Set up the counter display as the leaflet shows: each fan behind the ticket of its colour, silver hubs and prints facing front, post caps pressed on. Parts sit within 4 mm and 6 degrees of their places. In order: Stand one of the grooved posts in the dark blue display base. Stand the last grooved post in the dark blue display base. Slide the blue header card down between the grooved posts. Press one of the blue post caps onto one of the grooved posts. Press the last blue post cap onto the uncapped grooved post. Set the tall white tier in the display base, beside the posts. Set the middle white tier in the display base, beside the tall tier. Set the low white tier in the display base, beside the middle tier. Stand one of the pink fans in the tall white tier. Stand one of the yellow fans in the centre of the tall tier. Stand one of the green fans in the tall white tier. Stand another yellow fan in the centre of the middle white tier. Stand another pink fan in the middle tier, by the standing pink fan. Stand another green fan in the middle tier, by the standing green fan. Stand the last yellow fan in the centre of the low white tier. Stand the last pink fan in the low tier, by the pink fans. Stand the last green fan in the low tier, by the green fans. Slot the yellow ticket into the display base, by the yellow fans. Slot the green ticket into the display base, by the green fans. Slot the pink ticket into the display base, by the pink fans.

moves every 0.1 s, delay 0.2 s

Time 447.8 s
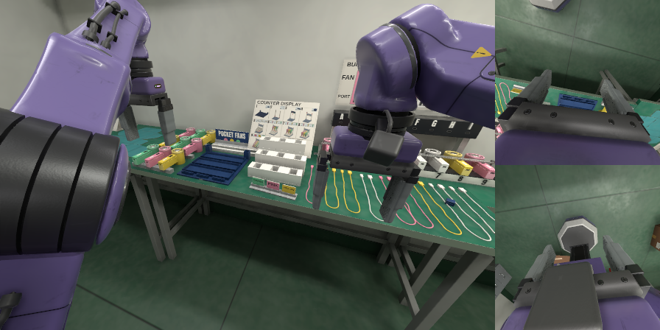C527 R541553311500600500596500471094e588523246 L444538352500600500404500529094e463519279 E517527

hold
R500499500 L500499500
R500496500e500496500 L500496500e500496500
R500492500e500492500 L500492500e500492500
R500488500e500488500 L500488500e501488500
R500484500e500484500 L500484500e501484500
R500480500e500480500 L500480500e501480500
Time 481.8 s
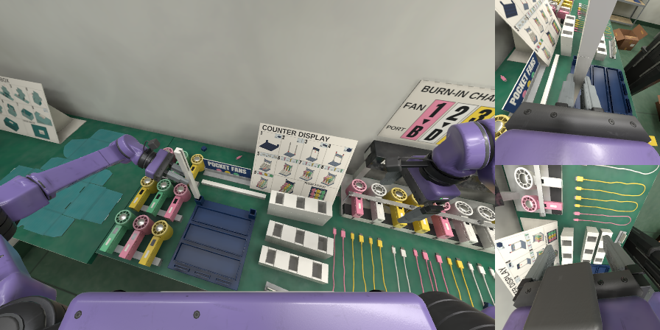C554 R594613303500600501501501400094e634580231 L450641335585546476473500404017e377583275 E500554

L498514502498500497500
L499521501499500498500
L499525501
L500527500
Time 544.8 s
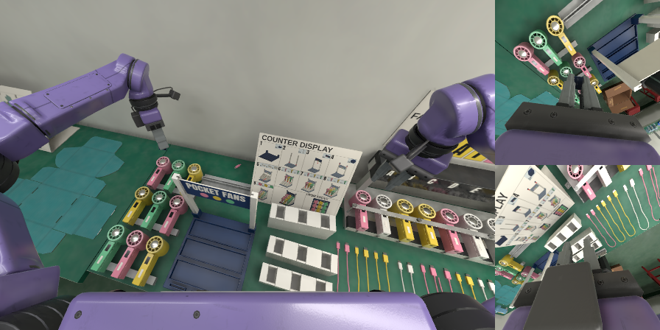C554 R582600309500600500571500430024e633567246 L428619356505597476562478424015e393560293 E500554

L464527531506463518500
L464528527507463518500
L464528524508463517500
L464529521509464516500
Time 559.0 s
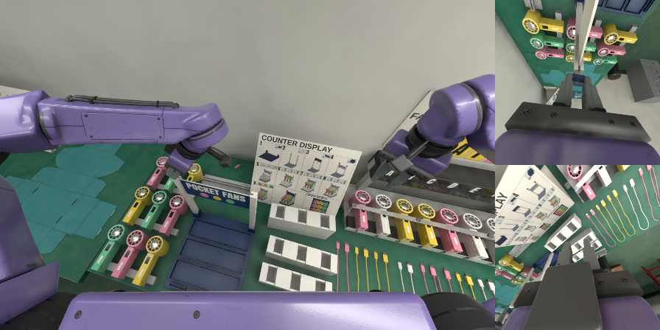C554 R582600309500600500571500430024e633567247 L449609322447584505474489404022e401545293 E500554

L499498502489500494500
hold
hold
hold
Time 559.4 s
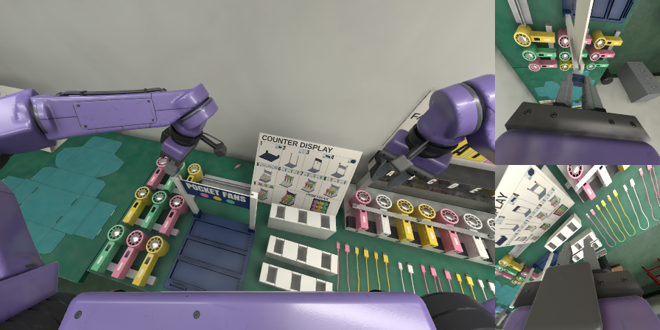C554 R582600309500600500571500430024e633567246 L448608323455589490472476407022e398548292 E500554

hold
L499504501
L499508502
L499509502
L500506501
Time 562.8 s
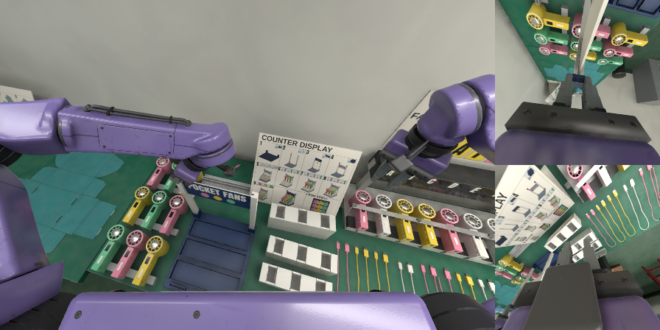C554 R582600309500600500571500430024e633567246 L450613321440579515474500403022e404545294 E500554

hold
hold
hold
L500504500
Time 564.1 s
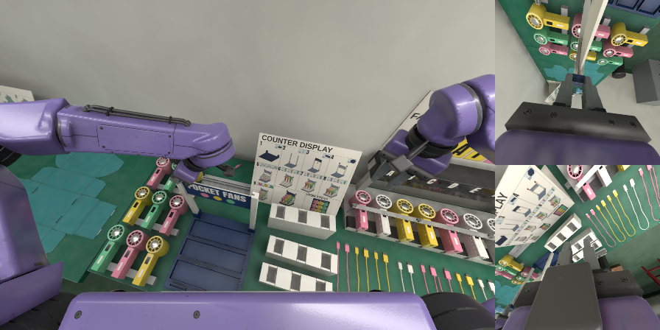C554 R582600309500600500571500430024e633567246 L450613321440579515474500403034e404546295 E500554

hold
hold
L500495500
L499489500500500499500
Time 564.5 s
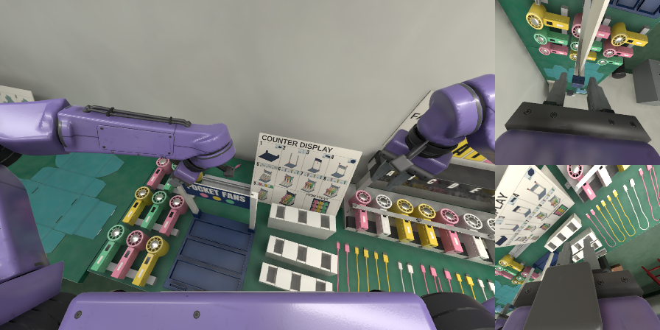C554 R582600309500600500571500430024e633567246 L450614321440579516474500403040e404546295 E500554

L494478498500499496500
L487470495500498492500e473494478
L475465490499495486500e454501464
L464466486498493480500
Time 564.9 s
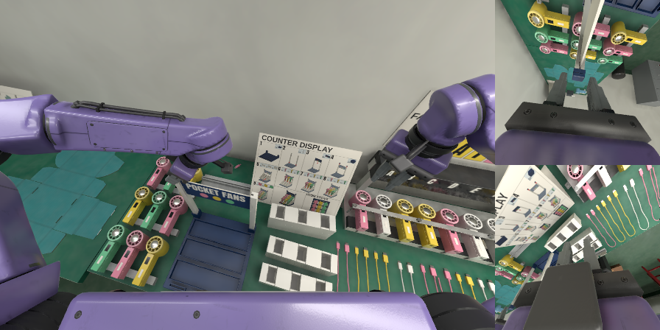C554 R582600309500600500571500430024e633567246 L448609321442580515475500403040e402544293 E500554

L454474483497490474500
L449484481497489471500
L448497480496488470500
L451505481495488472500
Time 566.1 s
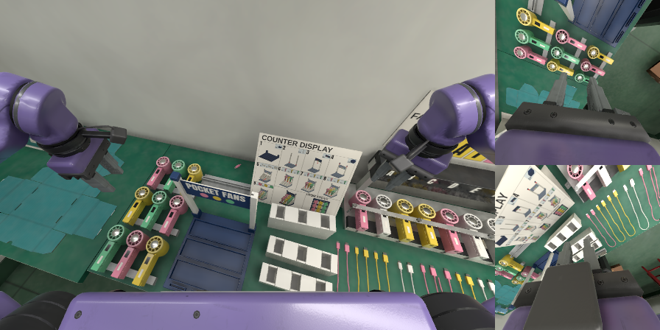C554 R582600309500600500571500430024e633567246 L418600309500600500500500400040e366568246 E500554

B490500500
B475500500
B461500501
B455500501
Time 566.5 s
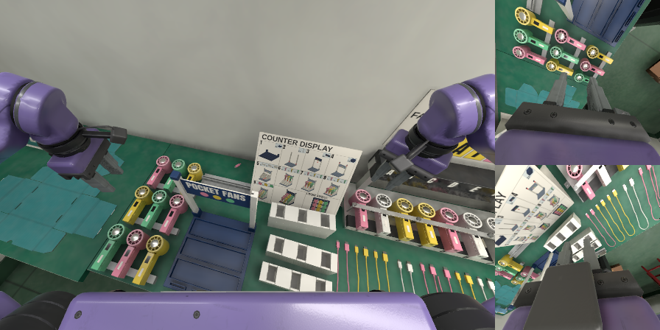C555 R582601309500600499571499430024e633567244 L418601308500600499500499400040e366568244 E500554

B458500501
B469500501
hold
hold
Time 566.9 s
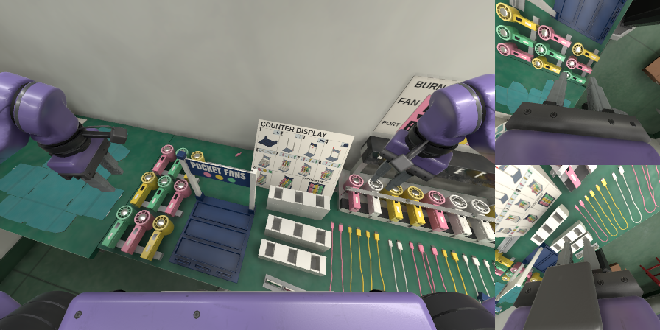C554 R582600310500600501571501430024e633568249 L418600310500600501500501400040e366568250 E500554

hold
hold
hold
hold
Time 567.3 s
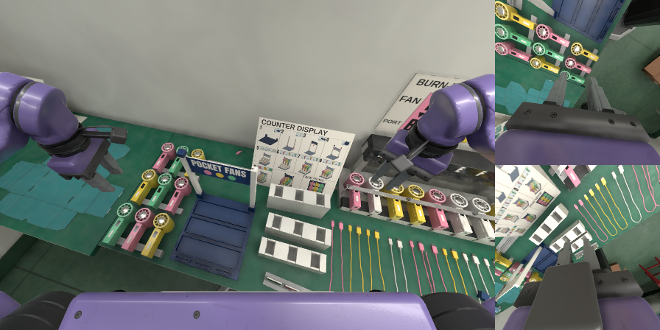C555 R582601309500600500571500430024e633567244 L418600308500600499500499400040e366568245 E500554

hold
hold
hold
hold
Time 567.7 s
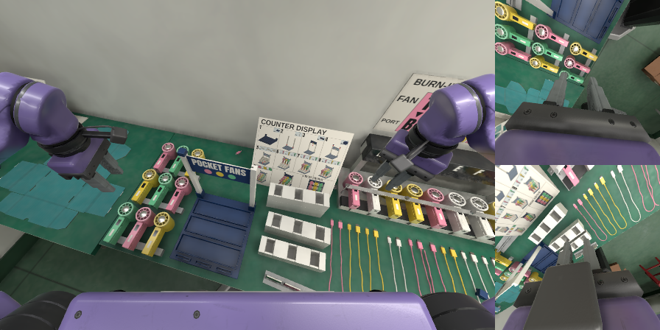C554 R582600310500600500571500430024e633567247 L418600309500600500500500400040e366568247 E500554

hold
hold
R504507501502504502522
R510516505504509505500
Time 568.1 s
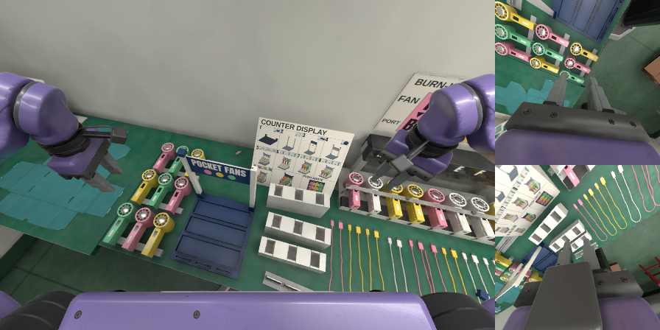C554 R582600309500600500571500430024e633567247 L418600309500600500500500400040e366568247 E500554

R521531507507516509500
R531542507509523512500
R539550505510529515500
R544552503509533517500
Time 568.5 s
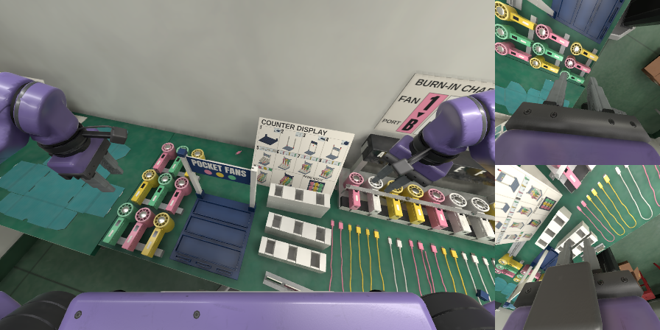C554 R587607311493600506561509422024e634574241 L418600309500600500500500400040e367568246 E500554

R547552499508535517500
R550551496506535517500
R551549491504536517500
R554546487502536516500
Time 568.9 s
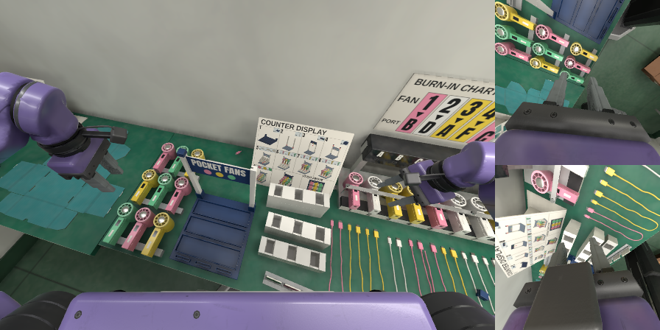C554 R602625312478595522523527407046e629597224 L417600309500600500500500400040e366568247 E500554

R555544482500536516500
R556542479498536516500e477515474
R557540476497536515500e487499475
R558537473496537514500e495486475
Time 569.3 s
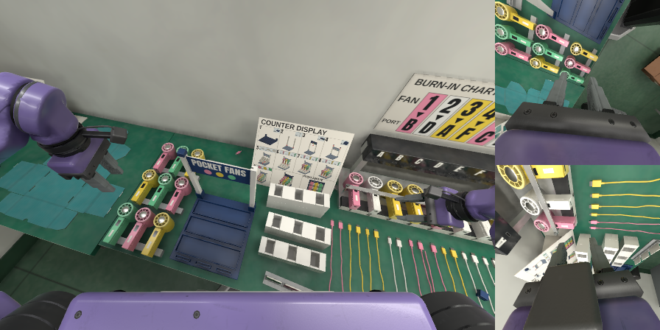C554 R623643306471589536470528409046e615613208 L418600309500600500500500400040e366568247 E500554

R558534470496537513500e499480477
R558531467496538513500e500481481
R557528465495538511500e500484485
R556526464495538510500e499487488
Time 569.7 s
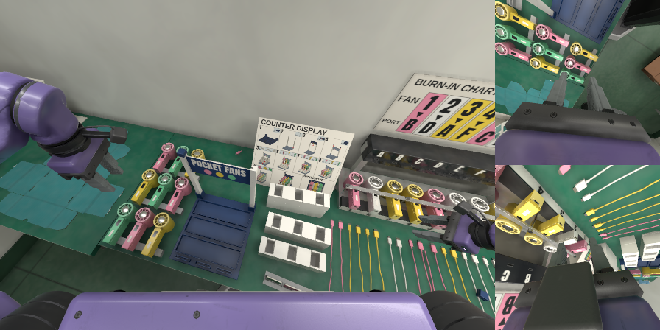C554 R643656296474586544430514430046e614607200 L418600309500600500500500400040e366568247 E500554

R555523462495538509500e498489489
R554521460496539507500e498490490
R552518459496540505500e497490489
R549515458497540504500e497489488
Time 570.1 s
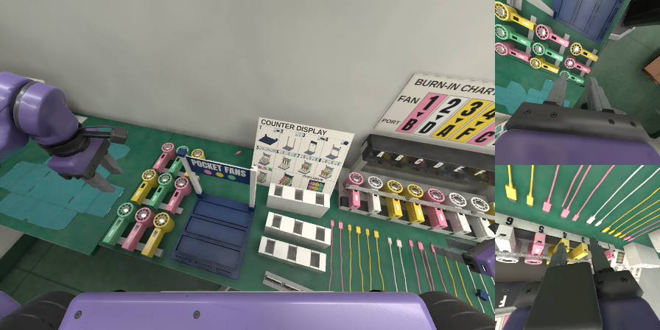C554 R663664283485586549405501469046e614603196 L418600309500600500500500400040e366568247 E500554

R547512457498540502500e497486487
R544509457499539500500e497483486
R541507458500539498500e496479485
R537506459502537497500e497477486
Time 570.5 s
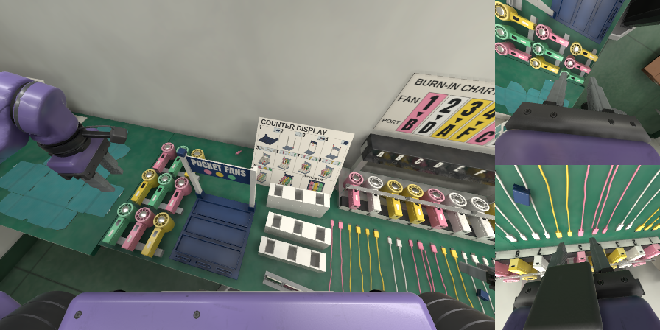C554 R678669270503587549401497512046e613600193 L418600309500600500500500400040e366568247 E500554

R529508466502531496500e498482490
R521511474502524496500e499487494
R512513485501514497500e502492499
R506513493501507498500e504495502
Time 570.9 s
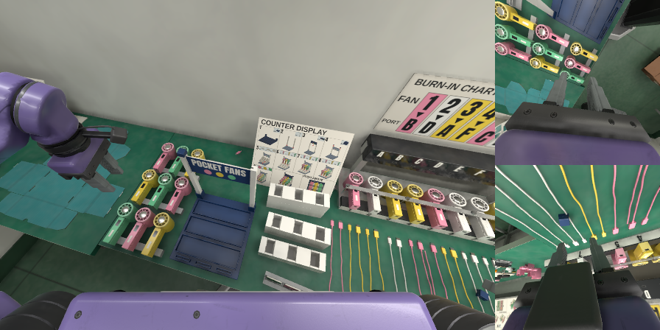C554 R691672256527586544416499554046e612592188 L418600309500600500500500400040e366568247 E500554

R502509498e504499503
Re501501501
hold
hold
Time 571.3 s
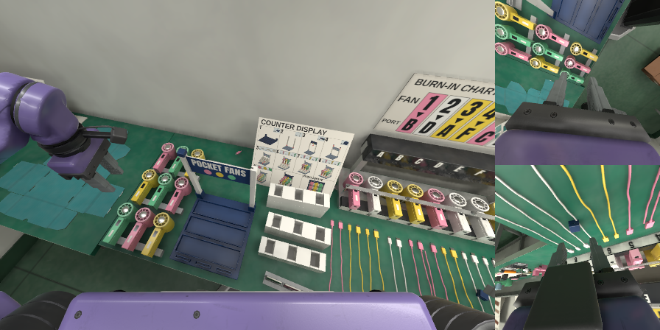C554 R692676254531585543419500559046e613591189 L417600309500600500500500400040e366568247 E500554

hold
hold
R501503501
R502507502500501500500e505499505
R502513502e509500509
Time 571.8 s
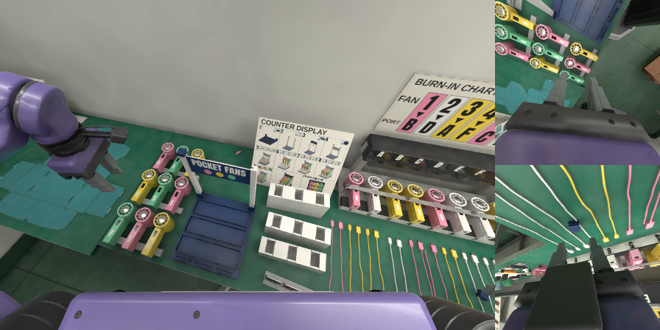C554 R693676254531585543419500559046e613591189 L418600309500600500500500400040e366568247 E500554

R502519501e508503510
R501523501e505510510
R501524500e502514509
R500520500e501513507
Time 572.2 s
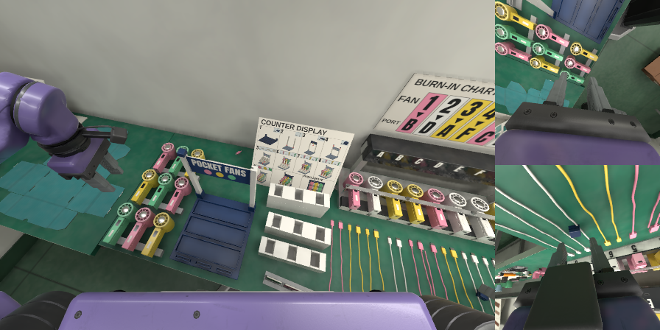C554 R693681254532585543420500560046e615591191 L418600309500600500500500400040e366568247 E500554

R500515500e500510505
R499509500e500506503
Re501503502
hold
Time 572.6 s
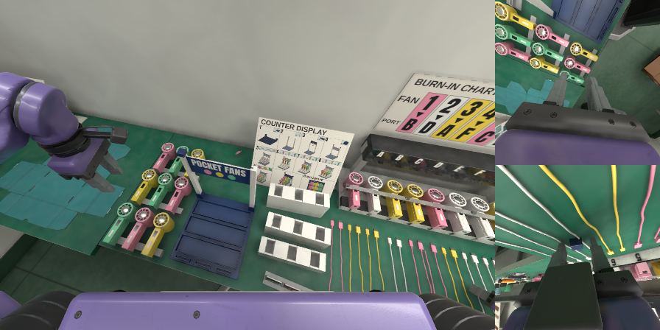C554 R693688254532585543420500560046e615596194 L418600309500600500500500400040e366568247 E500554

hold
hold
R500500500500500500460
R500500500500500500460
R500500500500500500460
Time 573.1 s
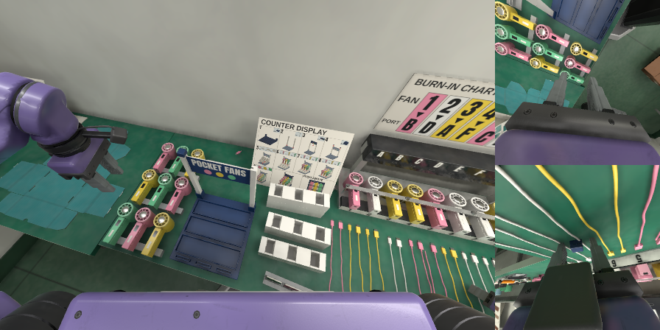C554 R693688254532585543420500560046e615597194 L418600309500600500500500400040e366568247 E500554

R500500500500500500490
R500497500500500500490
R500493500500500500490
R498486503499500500500
R493478507498498500500
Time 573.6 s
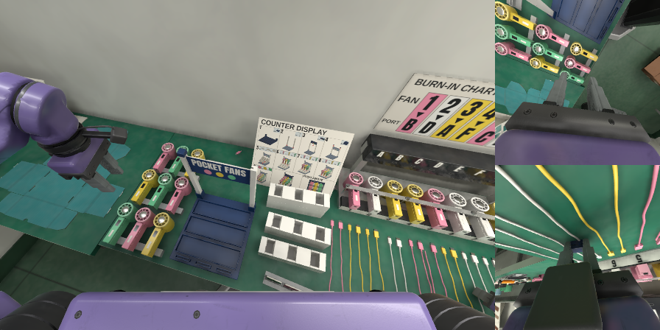C554 R693688254532585543420500560022e615596194 L418600309500600500500500400040e366568247 E500554

R484472517497496500500
R472470528495493500500
R461471539494490500500
R453472546493487500500
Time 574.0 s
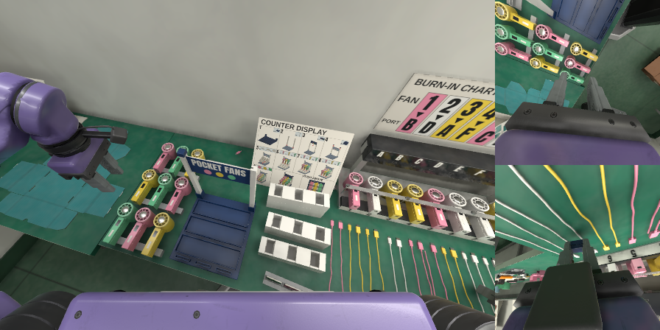C554 R690680258531586541418502558022e616587192 L417600309500600500500500400040e366568247 E500554

R448473548492486500500
R446473548491486501500
R445473548491486501500
R445472547492485501500
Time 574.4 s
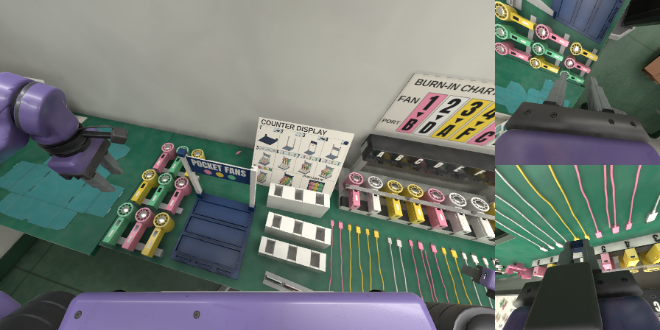C554 R674670273525589538411507544022e620576194 L418600309500600500500500400040e366568247 E500554

R444472546492484501500
R443472545492484501500
R442473544492484502500
R441473542493484502500
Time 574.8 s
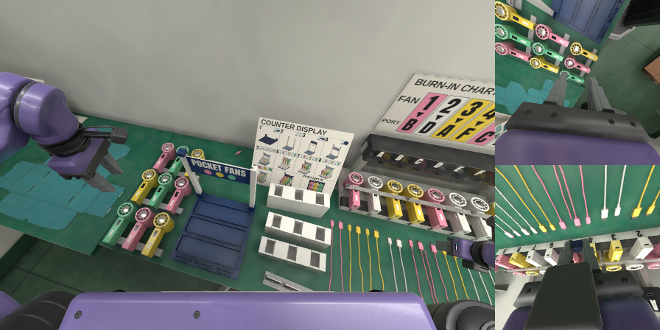C554 R654660290518593532404510526022e624571201 L418600309500600500500500400040e366568247 E500554

R440472540493483502500
R439472539493482502500
R438472537493482503500
R437473536493482503500
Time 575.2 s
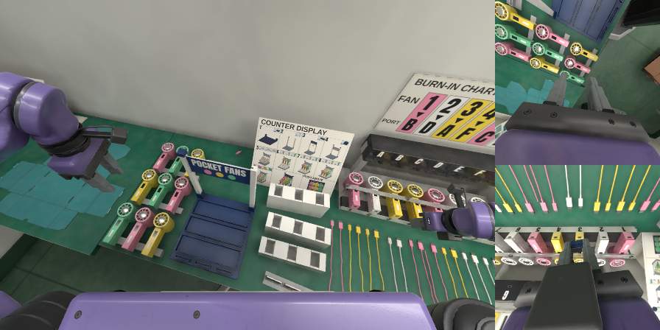C554 R636652303512595527401510509022e628570209 L418600309500600500500500400040e366568247 E500554

R436472534493482503500
R435472532494481503500
R434472530494481504500
R433473528495480505500
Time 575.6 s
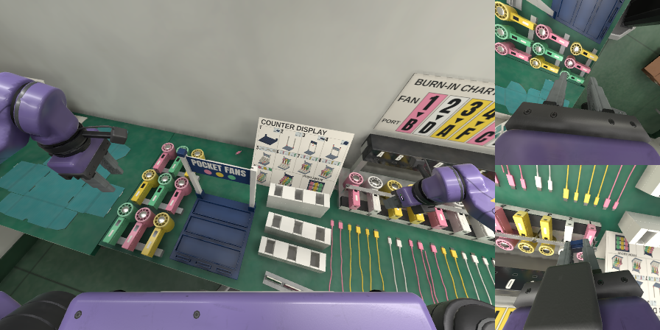C554 R610641317503598520402506483022e634572229 L418600309500600500500500400040e366568247 E500554

R431473525495480505500
R430473523495480505500
R429473520496479506500
R429473518496479506500e483500559
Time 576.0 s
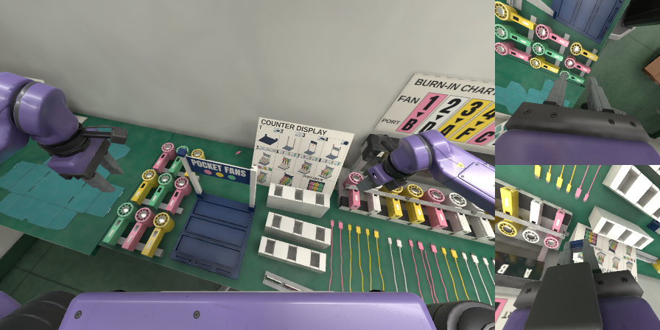C554 R590632326495599513407500463022e634573245 L418600309500600500500500400040e366568247 E500554

R428474514497479507500e479499557
R427474512497479507500e474499556
R426475508497479508500e471498552
R426476506498479508500
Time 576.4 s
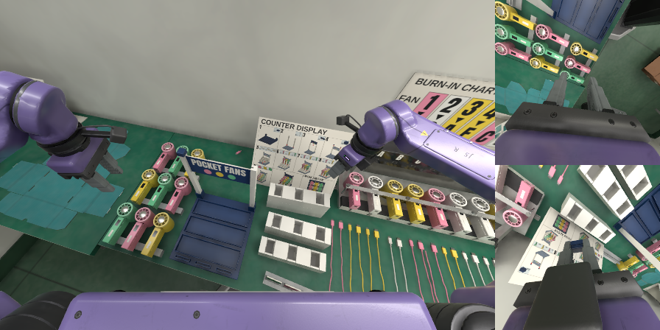C554 R561621332485599505422491438022e626572271 L418600309500600500500500400040e366567247 E500554

R425476502498479509500
R425476499499479509500
R425477496499479510500
R426479493500479510500
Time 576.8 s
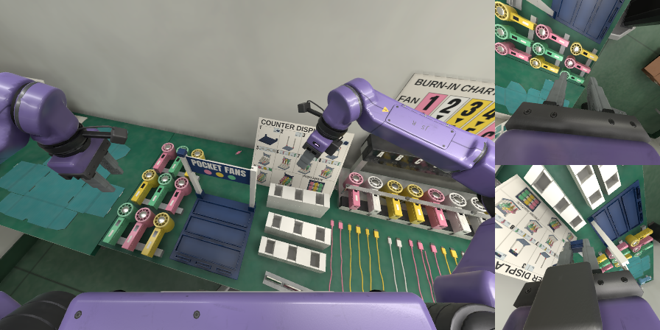C554 R535613334476597496442482421022e613571288 L418600309500600500500500400040e366568247 E500554

R434485492500482510500
R448494492501486508500
R466503494501491506500
R483508497501495504500
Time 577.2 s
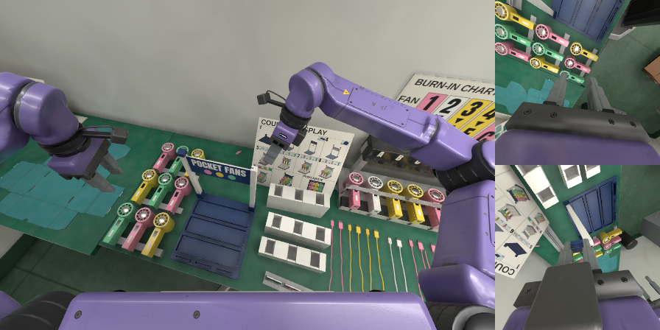C554 R510606332467594488465476409022e599570299 L418600309500600500500500400040e367568247 E500554

R494508499500498502500
hold
hold
R500501500
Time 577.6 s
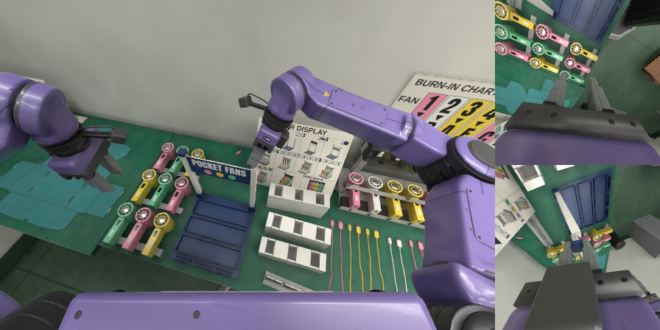C554 R503608330464592486472475407022e597572301 L418600309500600500500500400040e366568247 E500554

hold
hold
hold
hold
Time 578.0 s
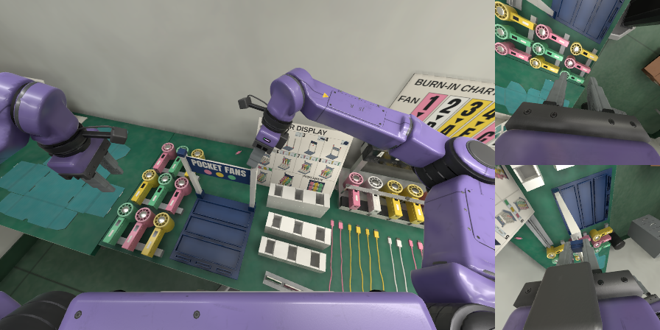C554 R503609330464592486472475407022e597572301 L418600309500600500500500400040e366568247 E500554

R500503500e501505500
R500506499501500500500e501506499
R500507498e501508499
R501505499e502503499
R503503498
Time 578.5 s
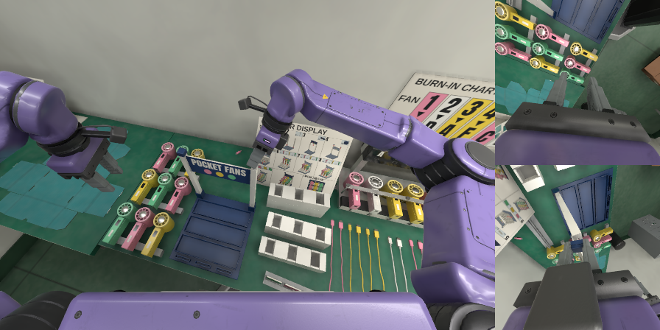C554 R503609330464592487472476407022e597573301 L418600309500600500500500400040e366568247 E500554

R505501497
R504500495502500501500
R502500494503500502500
R501500495507500504500
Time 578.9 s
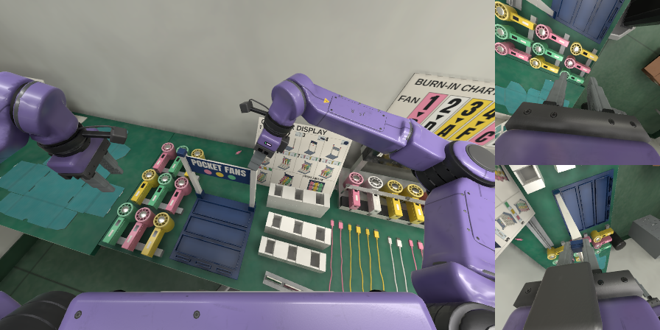C554 R504611329464592488472477407022e599574300 L418600309500600500500500400040e366568247 E500554

R501500496509500506500
R501501497511500507500
R501501497511500507500
R501501498512500507500
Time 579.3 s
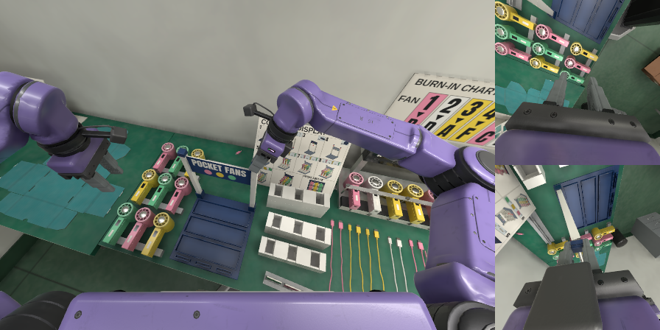C554 R504611328459591495473483405022e602575298 L418600309500600500500500400040e366568247 E500554

R501502498512500507500
R500504499511500506500
R499505501509500505500
R498504503
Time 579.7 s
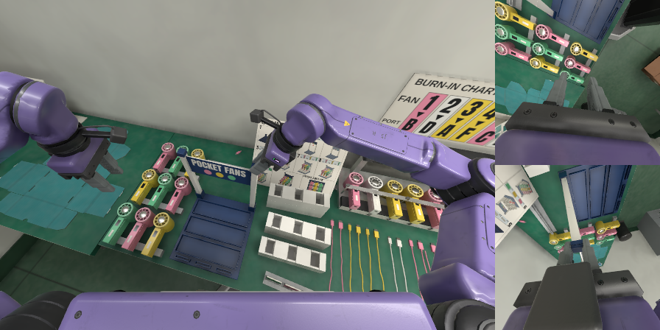C554 R505612327451587510474496403022e609579292 L418600309500600500500500400040e366568247 E500554

R498503504
R498502503501500501500
R499501501
hold
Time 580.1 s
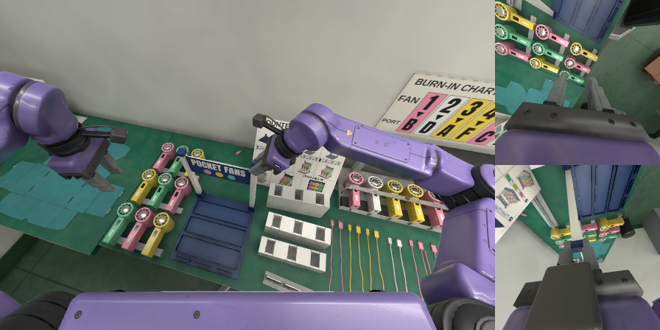C554 R504613328449585514474500403022e610580291 L418600309500600500500500400040e366568247 E500554

hold
hold
hold
R500503500
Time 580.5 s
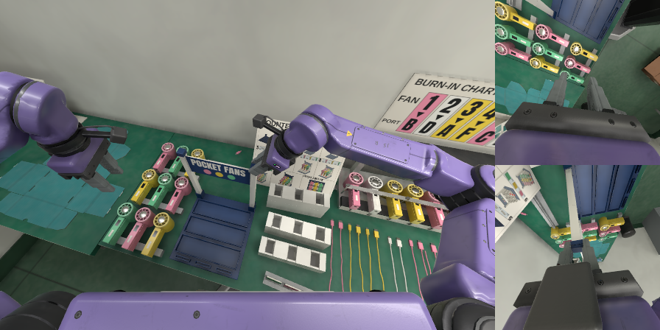C554 R504613328448584514474500403022e610581291 L418600309500600500500500400040e366568247 E500554

R500506500
R500508500
R501509500
R501510500
R500508501
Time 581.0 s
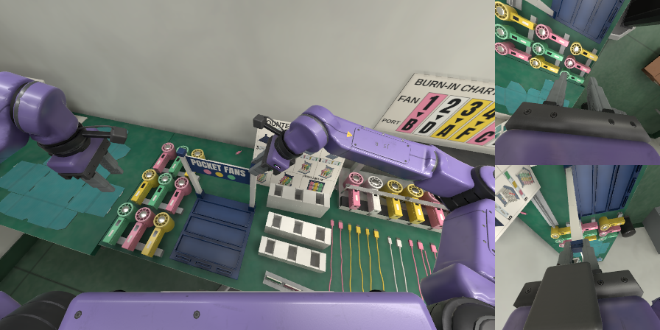C554 R504613329447584515474501403022e610581291 L418600309500600500500500400040e366568247 E500554

R499503501
R499497501
R500494500
R500492500
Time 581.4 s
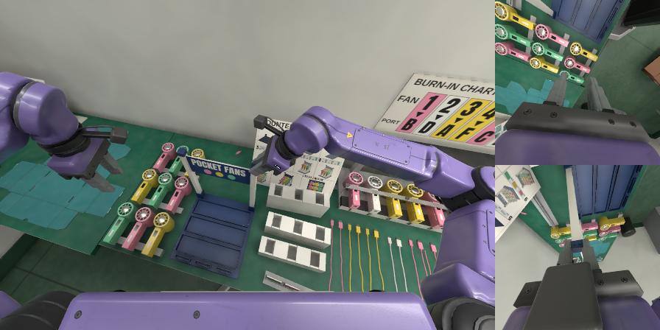C554 R504614329447584515474501403022e610581291 L418600309500600500500500400040e366568247 E500554

R500493499
hold
hold
hold
